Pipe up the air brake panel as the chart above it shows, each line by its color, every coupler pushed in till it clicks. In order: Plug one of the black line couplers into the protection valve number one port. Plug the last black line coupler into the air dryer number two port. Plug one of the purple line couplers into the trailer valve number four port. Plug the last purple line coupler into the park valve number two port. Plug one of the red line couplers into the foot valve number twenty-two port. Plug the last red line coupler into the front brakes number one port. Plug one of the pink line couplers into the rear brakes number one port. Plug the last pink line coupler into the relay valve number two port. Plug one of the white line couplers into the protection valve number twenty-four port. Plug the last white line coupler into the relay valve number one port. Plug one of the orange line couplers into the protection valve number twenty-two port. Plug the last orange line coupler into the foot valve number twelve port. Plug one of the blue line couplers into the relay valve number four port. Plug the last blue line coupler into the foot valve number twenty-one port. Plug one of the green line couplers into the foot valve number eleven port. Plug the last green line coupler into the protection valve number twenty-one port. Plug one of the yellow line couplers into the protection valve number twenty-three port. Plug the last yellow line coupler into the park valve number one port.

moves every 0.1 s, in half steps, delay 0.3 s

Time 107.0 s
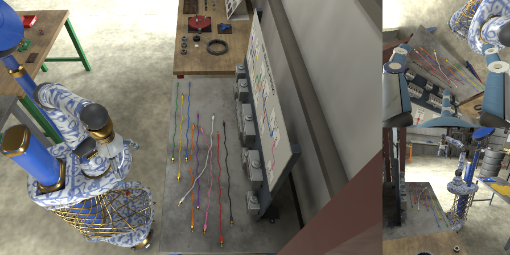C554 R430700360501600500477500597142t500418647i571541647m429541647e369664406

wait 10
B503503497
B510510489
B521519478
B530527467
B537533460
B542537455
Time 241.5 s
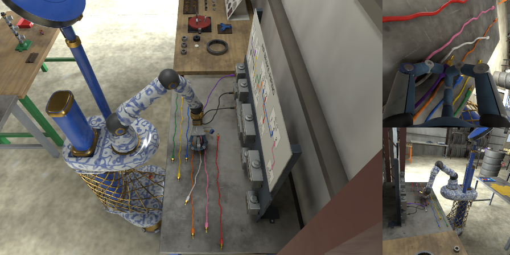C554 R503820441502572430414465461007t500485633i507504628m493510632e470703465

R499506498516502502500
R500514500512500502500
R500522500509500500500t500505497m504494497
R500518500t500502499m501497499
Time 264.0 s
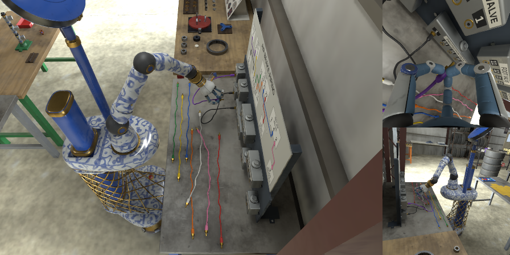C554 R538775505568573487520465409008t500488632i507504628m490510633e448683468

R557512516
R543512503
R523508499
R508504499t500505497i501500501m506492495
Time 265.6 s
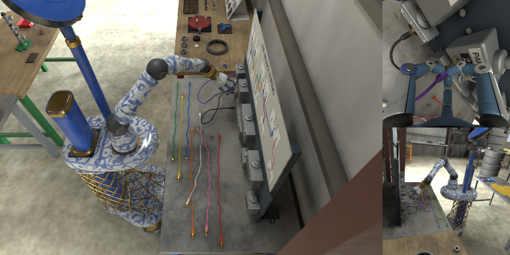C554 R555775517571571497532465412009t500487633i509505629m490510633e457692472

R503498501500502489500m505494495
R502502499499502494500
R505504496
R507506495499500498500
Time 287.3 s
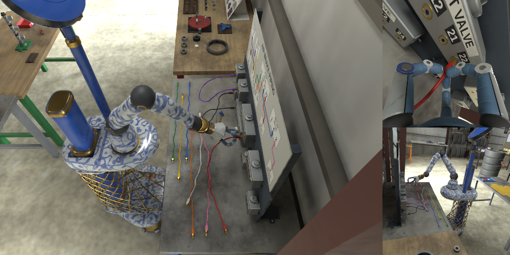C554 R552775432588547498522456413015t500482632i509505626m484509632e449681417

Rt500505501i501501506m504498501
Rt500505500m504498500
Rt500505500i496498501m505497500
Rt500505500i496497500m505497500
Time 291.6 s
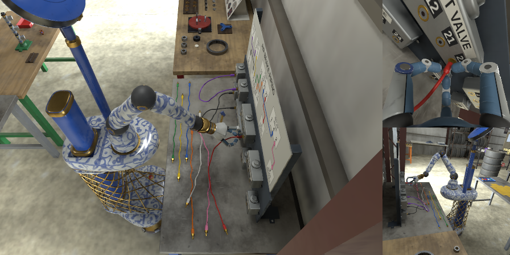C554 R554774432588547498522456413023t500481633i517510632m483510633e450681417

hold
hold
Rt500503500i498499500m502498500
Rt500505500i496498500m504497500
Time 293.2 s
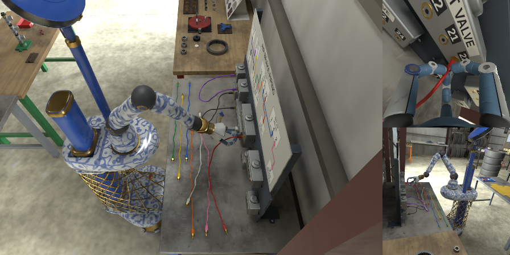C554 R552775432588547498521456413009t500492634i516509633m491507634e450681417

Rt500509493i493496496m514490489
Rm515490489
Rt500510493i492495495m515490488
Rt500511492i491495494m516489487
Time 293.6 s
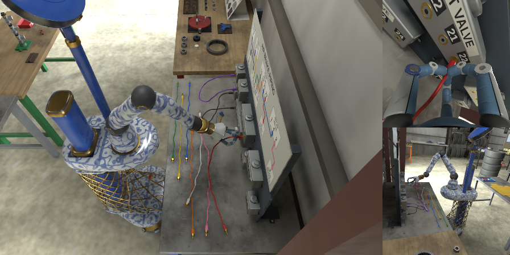C554 R552775432588547498521456413003t500493632i509505628m492506633e450681417

hold
Rt500512491i490494493m517489486
Rm518488485
R504500500t500513490i489493492m518488484
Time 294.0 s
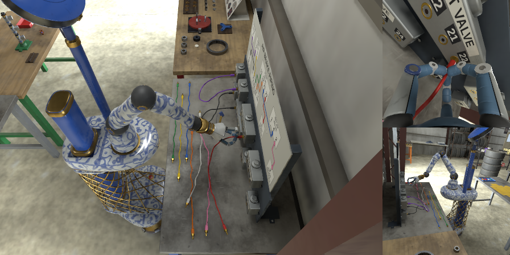C554 R552775432588547498521456413003t500493632i509505629m492506633e450681417

R506498499m519488484
R509496500i488493491m519487483
R513494499t500514489i487493490m520487482
R517496499
R522496499t500515488i487492489m521487481
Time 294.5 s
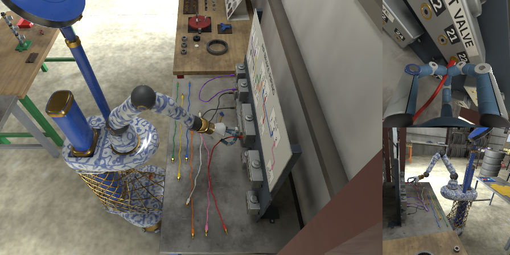C554 R553774432588547498521456413002t500493632i509505628m492506632e450681417

R526496500i486492489m522486480
R530496500t500516488
R535496500i485492489m523486480
R538498501t500517487i485492488m523486479
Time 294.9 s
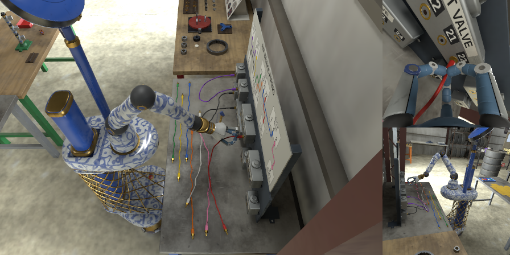C554 R553774432588548498521456413003t500492631i509504628m492506632e450681417

Rt500518487i484492487m524486478
R530498500i484491487
R517498499
R507498501t500519486i483491486m525485476
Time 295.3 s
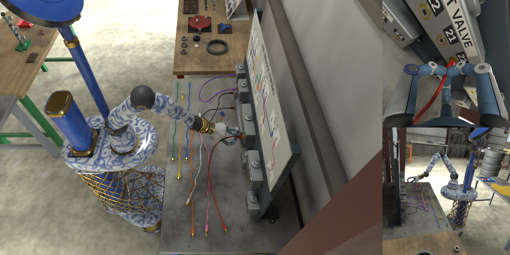C554 R553774432588548498521457412003t500492631i509504627m491506631e451682417

hold
Rt500519484i482490484m526484474
Rt500520484i481489483m526484473
hold
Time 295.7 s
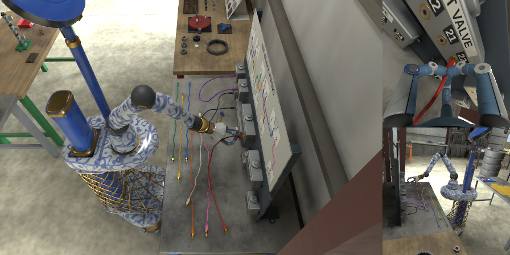C554 R553774432588547498521456413002t500493631i508505628m492506632e450681417

R509498500t500519485i482490484m525484474
Rt500509491i489494492m516489485
Rt500495499i502501502m500498497
Rt500488502i508505505m492503501
Rt500489502i509507506m491505502
Ri511508507m492506501
Rt500498500i504503502m497503500
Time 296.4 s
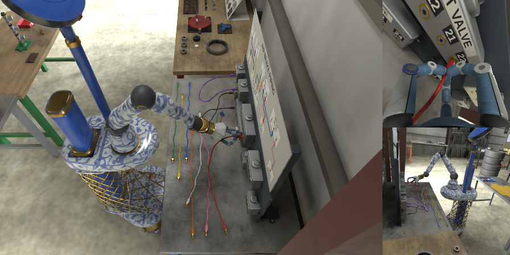C554 R553774432588547498521456413007t500487631i509504627m489505631e450681417

Ri501500500m500501500
Ri499499499m501499500
R496502500m501499500
Rt500505500i496497500m503498500
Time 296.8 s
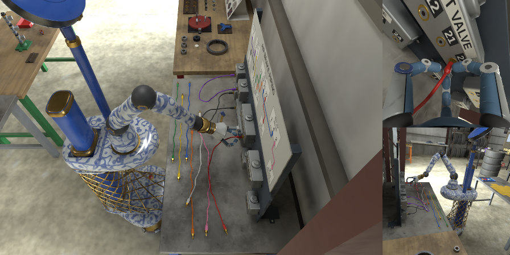C554 R554774432588547498521456413025t500480633i518511633m483510633e450681417

Ri496497500m504498500
Rt500504500i495497500m504497500
Rt500504500i495498500m504497500
R498500501t500504500i499500500m504497500
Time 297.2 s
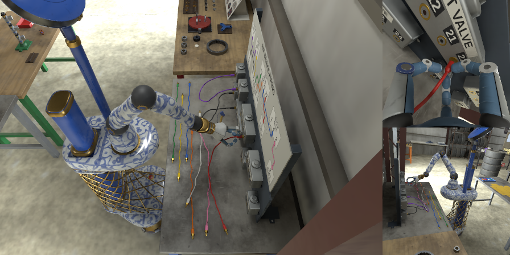C554 R553774432588547498521456413016t500485633i514508633m486508633e450681417

Rt500504500m505498500
Rt500504500i500500499m505497500
R500500500t500505500m505497499
Rt500505500m501499499
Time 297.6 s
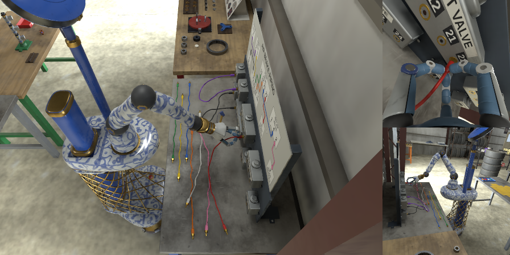C554 R553774432588547498521456413010t500489633i514508634m490506633e450681417

Rt500502498i497498498m504497497
Rt500504497i494496497m507495495
Rt500504497
Ri494497497
hold
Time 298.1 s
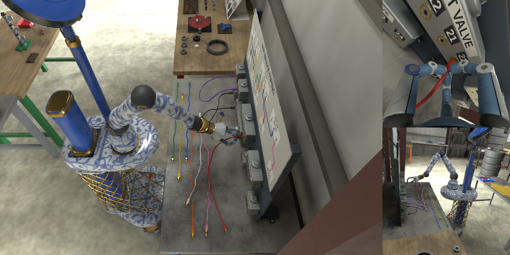C554 R553774432588547498521456413007t500491633i513507633m491506634e450681417

hold
R503500501
R504498500
R507496501
R511494500
R515494500
R520496500t500505497i494497496m508495495
R524496500i494497496m509494494
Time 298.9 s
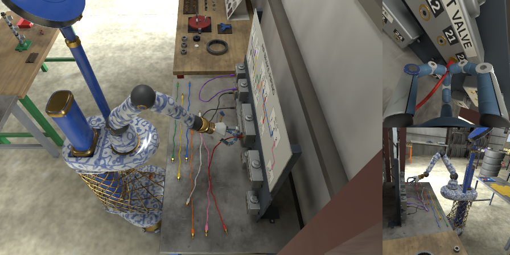C554 R553774432588548498521456413007t500491633i512506633m490506634e450681418

R526498500t500507496i494497496m511494494
R530498500i494497496
R532498499t500509495i494497497m514494493
hold
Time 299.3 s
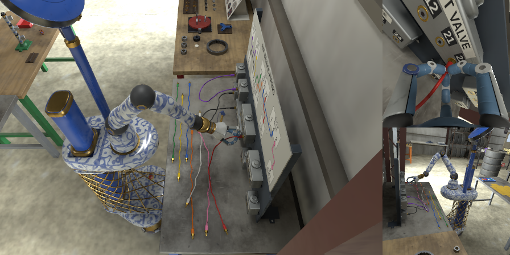C554 R554773432588548498521456413008t500489634i509505630m487505634e450681418

R522500499t500510494i494497498m516493491
R506500499
R494500501t500511493i493496497m518493490
R493502499t500512492i492495495m518492488
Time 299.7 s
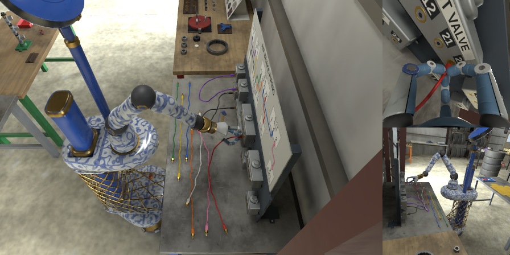C554 R555773432588548498522456413008t500489634i509505629m486505634e451682418

hold
R498500501t500512491i490494493m519491486
Rt500513490i489494492m519490485
hold
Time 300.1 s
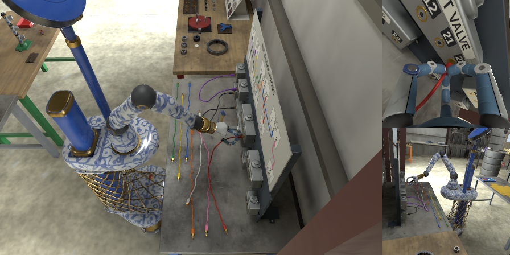C554 R554774432588547498521456413008t500490634i510505631m488506635e450681418

Rt500507493i493496495m514493489
Rt500497497i502501499m503499495
Rt500489500i508505502m495504498
Rt500489499i509506502m493505498
Rm492505500
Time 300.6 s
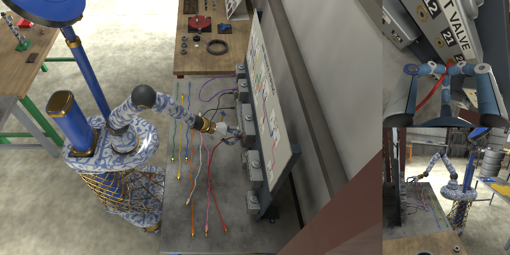C554 R554774432588547498521456413008t500489633i510505631m488506634e450681418

Ri503502501m496502500
hold
R497498499
R484490498m501500500
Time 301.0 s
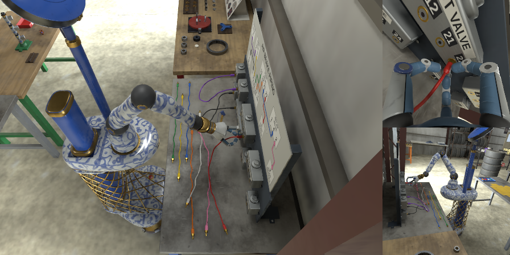C554 R554774432588547498521456413027t500479632i518511633m482511632e450681418

R470478500t500501500
R457466501
R450462496
R453466468501500506500
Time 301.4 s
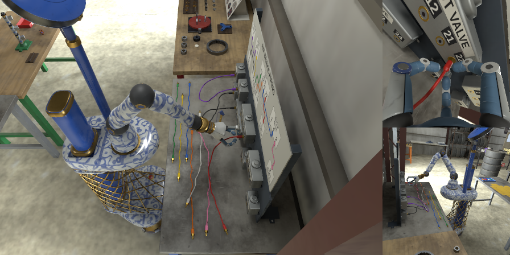C554 R551771432588547498521456413028t500478632i519511633m481511632e446679419

R459476437499502513500
R474496411500504520500
R488514398501506522500
R496528395501512522500
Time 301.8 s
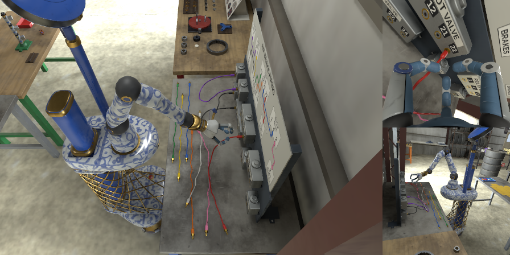C554 R540765423585552497523457413027t500479632i519511633m482511632e433672421

R495538399502518521500
R493546405502524521500
R494554407502528521500
R496556410502532519500
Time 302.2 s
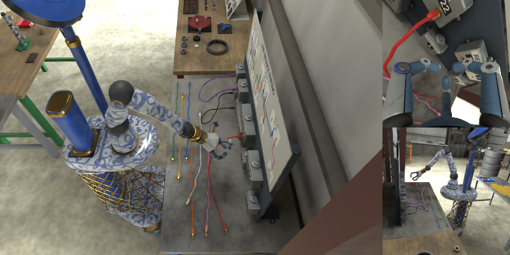C554 R538772401575565490520463409027t500479632i519511633m482511632e433673414

R496558410504534518500
R494560411504536518500
R494560411505536517500
R496558410507540517500
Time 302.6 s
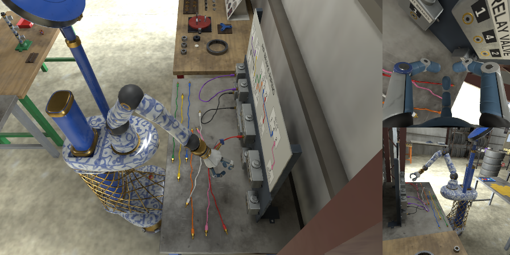C554 R536783384563574479506467406027t500479632i519511633m482511632e443678414

R495558408507546517500
R495556408509550516500
R498550409510554513500
R499544413510558513500
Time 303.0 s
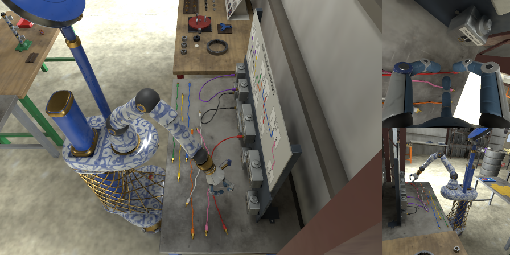C554 R534796364545583468483473405027t500479632i519511633m482511632e458688417

R500540419509558511500
R499540428509552507500
R498542440509544505500
R498542461503528503500
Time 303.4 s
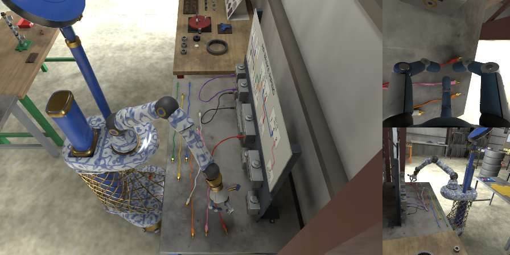C554 R532807345522590463448478417027t500479632i519511633m482511632e474706420

R500538485500512500500
R500520496
R499506498500500500500
hold
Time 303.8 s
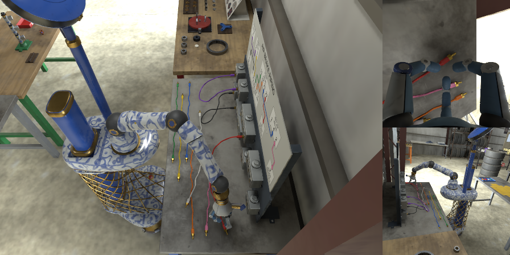C554 R532816336512592463432480430027t500479632i519511633m482511632e480720416

hold
R500510496500494500500
R502522490500486500500
R504532485500484500500
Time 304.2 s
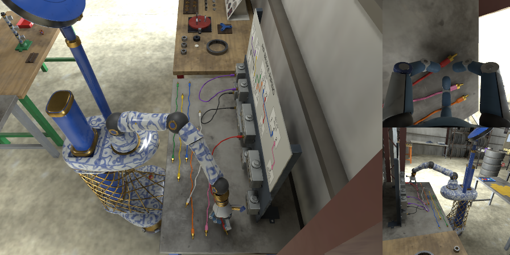C554 R532816336512592463432480430027t500479632i519511633m482511632e480720416

R504536485499484498500
R503532488499488498500
R501526493t500502500i497498500m502498500
R501516497t500504500i496497500m504497500
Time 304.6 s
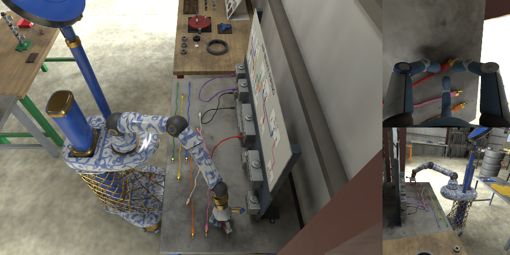C554 R533823333515592464439480423027t500479632i519511633m482511632e480724411

R500518500t500504500
R500518500503500501500t500504500i498498502m504498500
R499518503t500503500
Rt500498500m502499500
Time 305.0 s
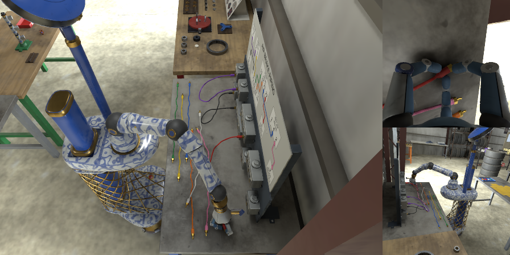C554 R533825332517591464441480422021t500482632i517510630m485509632e479725409

Rt500500499i501500502m502499499
Rt500503498i497497500m505497496
Rt500506497i494495498m508495494
Rt500506497i492495498m508494494
R499512503500500500500m508495495
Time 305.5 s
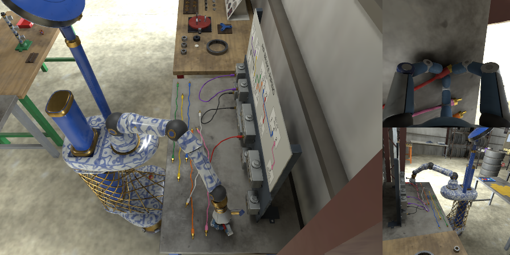C554 R533825332517592464441480422019t500483632i517511629m487508632e479725409

R499506503489500496500i494496500
R497502503476500489500i496497502
R497500503469500485500i498499503m508494495
R497500503468500486500t500505498i498499501m508492494
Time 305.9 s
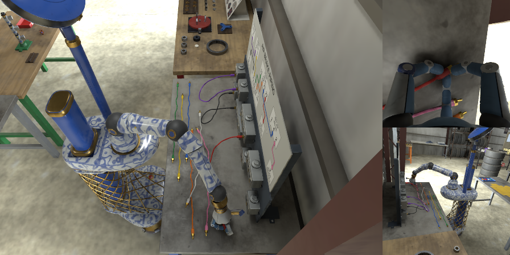C554 R533825332518591463441480422014t500486631i514509626m489508631e480725410

R498500501466502487500
R498500501466502487500
R498500501465500485500i497500499m507491493
R498496501468500486500
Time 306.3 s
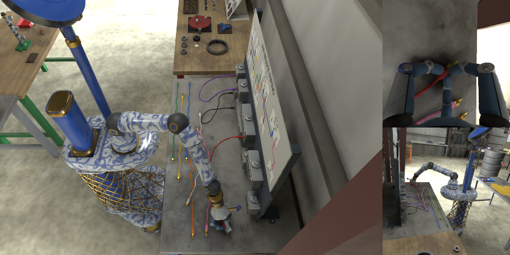C554 R533824332528576442438468429012t500486631i512507629m490509632e482723420

R498486501479500492500
R497476499t500505497i499500500m507490492
R497480499t500504497i501501501m506490493
R498494501498502501500t500503498i503502502m504491495
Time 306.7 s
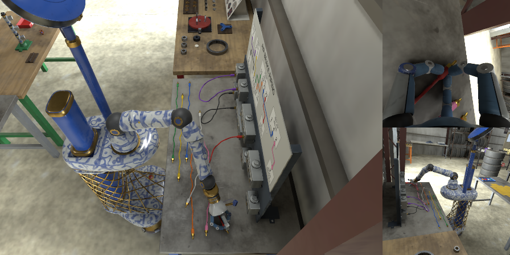C554 R533823332534561429434461435011t500486631i510507628m489509632e485727428

hold
hold
Rt500503499i502500501m503495497
hold
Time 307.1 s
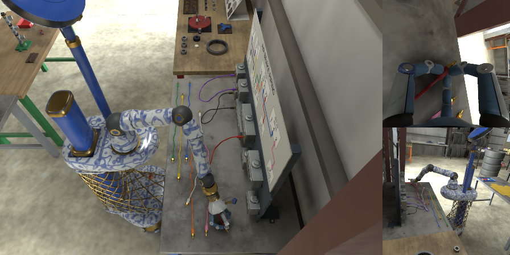C554 R533820332534559427434460436012t500485631i512508629m489508632e485726430

R500488500500498500500t500502499
R499468503
R494444507500492500500m502496497
R492422517499480503500
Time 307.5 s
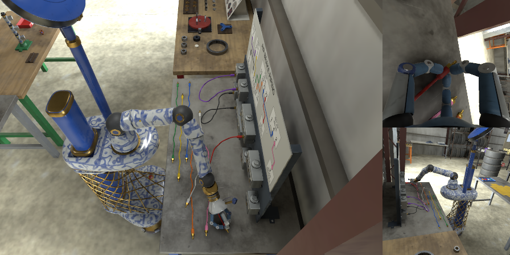C554 R533820332534559427434460437014t500485632i514508630m489507632e484725430

R487412525501472506500
R483410536504468509500t500503498m503495497
R480426550508466514500t500504498i499499499m504494496
R479452562511468519500i498499499m505494496
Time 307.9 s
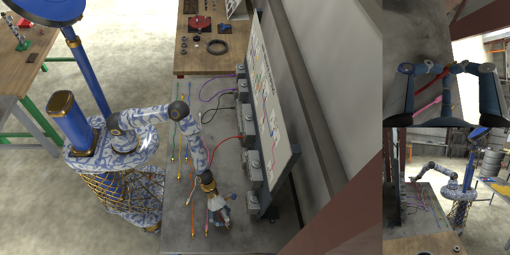C554 R532806335540559430441458431014t500485632i514508630m488508632e476707426

R480478570514472522500t500505497i497498498m505493495
R481496576516476526500m506493494
R478504584515476529500t500505497
R475504598509472526500i499500500
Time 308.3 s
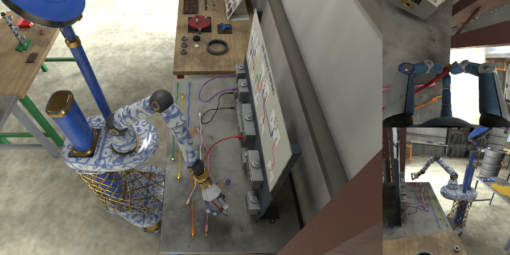C554 R528793347548567444464457417014t500485632i513508630m488507632e462689423

R473500603505470522500
R472498606502470519500
R470498607500468515500
R471498609497468512500i500500501m506492494
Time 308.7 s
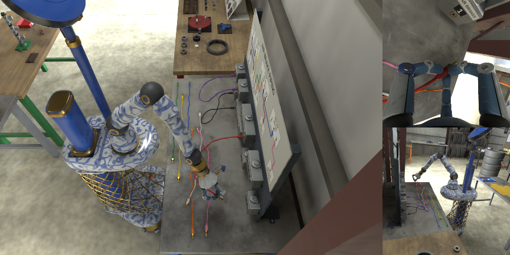C554 R522794369544580460491459409012t500485632i512507629m488507632e454682428

R470502607493468509500
R471510609492468508500
R471522604491470504500
R471534600489472500500i502502502m505493495e501512578
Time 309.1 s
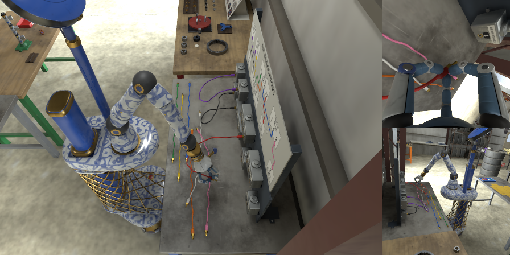C554 R517794389545583467513457411012t500485632i512507629m488507632e448677439

R488542593487472495500t500504498i504503503m504494496e518528586
R515548581485476491500
R549542553486482489500i501501501m505493495
R582528517490492487500i500499499m505494495
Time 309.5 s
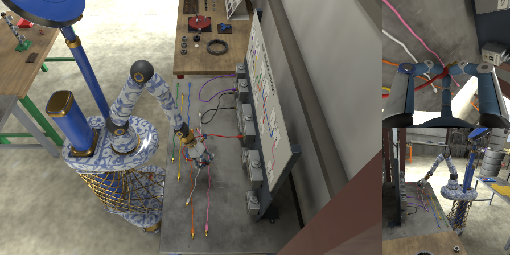C554 R512799412550581471533451419013t500485632i512507630m488507632e448679456

R599516492494498487500t500505497i498498499m505493495
R601512487495498489500i497498498m506493494
R593508488497496493500t500506497
R584506487498496494500
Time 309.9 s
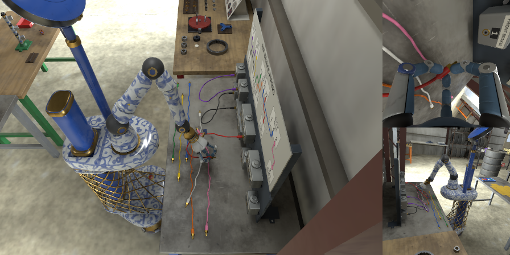C554 R528807419560573469536440428014t500485632i514508630m488507632e459691466

R569504488i499500500
R553504492501496497500m507492494
R533500495
R514500496
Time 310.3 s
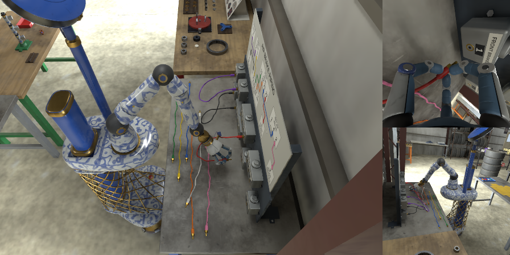C554 R545809417564570469535437431013t500485632i512507629m488507632e467699464

Rt500505497i501501502m505493495
Rt500504497i503502502m504493495
hold
Ri502501501
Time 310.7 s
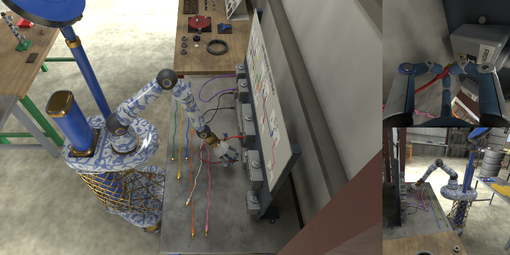C554 R550809417565570470536437431013t500485632i512508629m488507632e469700462

R502498499
R512496503499498498500
R520496506500496496500
R517498504500496496500
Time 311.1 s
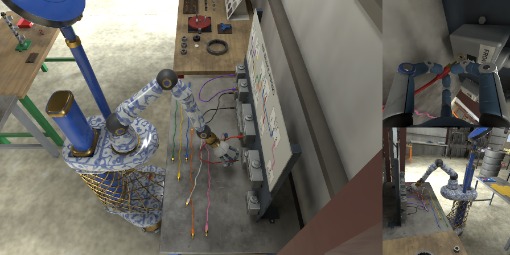C554 R550809416565570470536437431015t500485632i515509631m488507632e469700461

R509500496
R507504495
R507504495t500504498i499500500m504494496
R507502497
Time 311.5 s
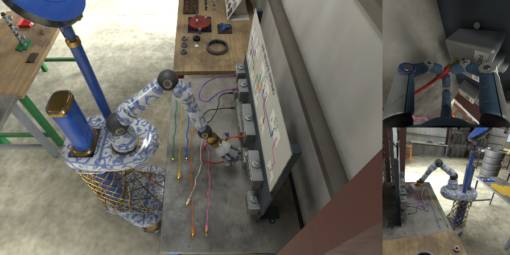C554 R554809417567568471536436432015t500485632i515509631m488507632e470701460

R508498499
R509496500t500505497i499499500m506494495
R507494501501500497500m506493495
R507492501500498491500t500506496m507493494
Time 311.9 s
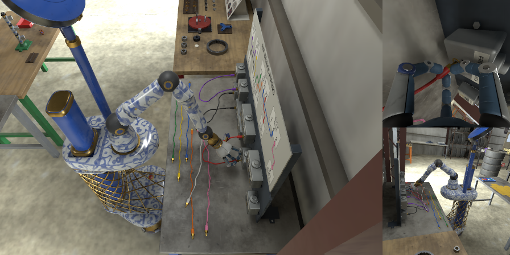C554 R555809416568568471536436432014t500485632i513508630m488507632e471702460

R507492501500498489500e501506508
R505494502501498493500m506493494e501506508
hold
R504498500
